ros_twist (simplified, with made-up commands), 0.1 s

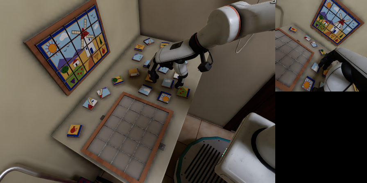R 505 68 977, 0 0 -100, 97 26 0, 75, tips 21 18 177, 33 115 178, 9 115 178, -14 57 94, -30 56 84. Base. Camera 291 413 1437, 46 -39 -79, -72 -69 -8

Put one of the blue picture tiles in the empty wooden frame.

twist: {linear: {x: 0.002, y: -0.002, z: -0.022}, angular: {x: 0.00, y: 0.00, z: 0.00}}
gripper: {position: 0.075}
thumb: {thumb_x: 0.000, thumb_y: 0.000, thumb_z: 0.000}
index: {index_x: 0.000, index_y: 0.000, index_z: 0.000}
middle: {middle_x: 0.000, middle_y: 0.000, middle_z: 0.000}
ring: {ring_x: 0.000, ring_y: 0.000, ring_z: 0.000}
little: {little_x: 0.000, little_y: 0.000, little_z: 0.000}
cmd_vel: {linear: {x: 0.000, y: 0.000}, angular: {z: 0.00}}
